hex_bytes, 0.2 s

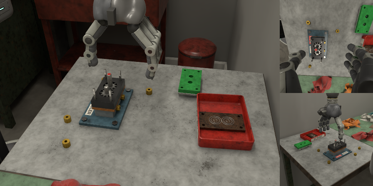R -50 371 619, 0 100 0, 98 0 -21, 124, tips 0 -76 176, 30 71 178, 0 71 178, -30 72 178. Base. Camera 512, -2 60 80, 100 3 0

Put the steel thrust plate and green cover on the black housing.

94F9DA8178008008004AA8008308028007938008007967FF80079A800800800800
